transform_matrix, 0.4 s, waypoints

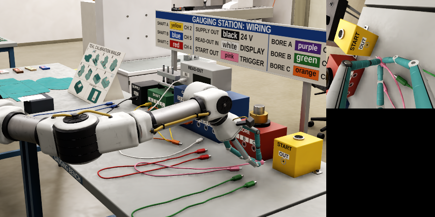R 820 -458 909, 67 4 -74, -74 -2 -67, 7, tips 0 -7 198, 10 6 199, -11 5 199. Base. Camera 61 -1521 1447, 38 88 -28, 92 -40 -1
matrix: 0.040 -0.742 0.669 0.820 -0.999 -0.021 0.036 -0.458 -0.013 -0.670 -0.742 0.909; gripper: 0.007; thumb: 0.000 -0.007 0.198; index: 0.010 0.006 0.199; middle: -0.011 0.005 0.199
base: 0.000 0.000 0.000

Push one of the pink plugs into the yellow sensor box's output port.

matrix: 0.190 -0.680 0.709 0.855 -0.982 -0.131 0.137 -0.473 -0.001 -0.722 -0.692 0.903; gripper: 0.000; thumb: 0.000 -0.003 0.197; index: -0.010 0.000 0.191; middle: 0.010 0.000 0.191
